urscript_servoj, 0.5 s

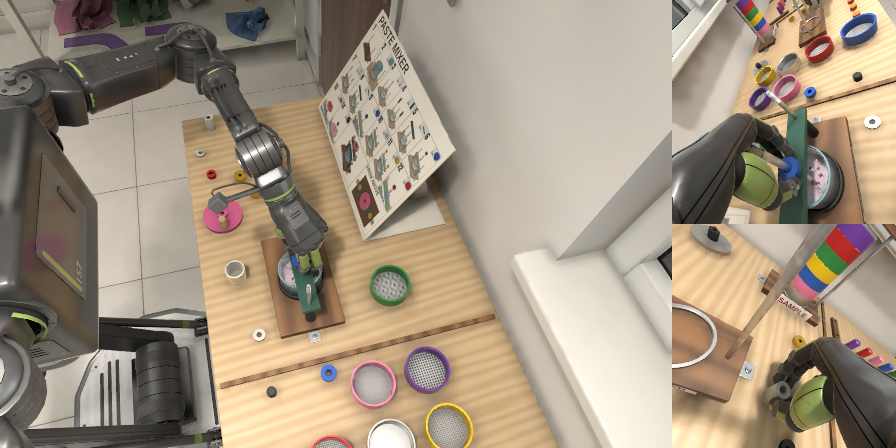R joints 76 91 -105 70 121 -26 -29, 397 -667 37, 4 0 -100, 98 -18 4, 16, tips 15 31 124, 24 62 125, 6 61 125, -10 42 57, -22 41 52. L joints 75 34 -85 112 66 -55 17, 423 -9 107, 1 -2 -100, -44 90 -2, 23, tips 15 -27 124, 23 -65 125, 6 -65 125, -10 -43 56, -22 -42 50. Torso joints 389. Base. Camera 366 -435 916, 15 51 -85, 97 -26 2
servoj([1.3278, 1.5910, -1.8297, 1.2219, 2.1060, -0.4591, -0.4977]) # right
rq_move(214) # right
set_thumb([0.015, 0.031, 0.124]) # right
set_index([0.024, 0.062, 0.125]) # right
set_middle([0.006, 0.061, 0.125]) # right
set_ring([-0.010, 0.042, 0.057]) # right
set_little([-0.022, 0.041, 0.052]) # right
servoj([1.3047, 0.5891, -1.4815, 1.9585, 1.1557, -0.9535, 0.2978]) # left
rq_move(195) # left
set_thumb([0.015, -0.027, 0.124]) # left
set_index([0.023, -0.065, 0.125]) # left
set_middle([0.006, -0.065, 0.125]) # left
set_ring([-0.010, -0.043, 0.056]) # left
set_little([-0.022, -0.042, 0.050]) # left
set_torso([0.389])
set_base([0.000, 0.000, 0.0000])

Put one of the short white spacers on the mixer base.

servoj([1.3676, 1.6704, -1.7436, 1.2881, 2.0093, -0.5770, -0.4695]) # right
rq_move(253) # right
set_thumb([0.015, 0.036, 0.123]) # right
set_index([0.023, 0.060, 0.125]) # right
set_middle([0.006, 0.059, 0.124]) # right
set_little([-0.021, 0.040, 0.053]) # right
servoj([1.2898, 0.5906, -1.4884, 1.9533, 1.1410, -0.9420, 0.2939]) # left
rq_move(235) # left
set_thumb([0.015, -0.033, 0.123]) # left
set_index([0.023, -0.061, 0.125]) # left
set_middle([0.007, -0.062, 0.124]) # left
set_ring([-0.011, -0.042, 0.056]) # left
set_little([-0.021, -0.042, 0.050]) # left
set_base([0.000, 0.000, 0.0001])
